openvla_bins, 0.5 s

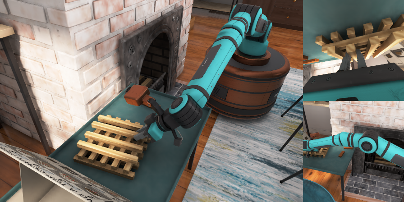R -48 127 804, -70 42 59, -31 56 -77, 19. Base. Camera 1100, 3 -80 -60

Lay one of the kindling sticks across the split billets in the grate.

126 78 148 136 130 132 21 128 128 128
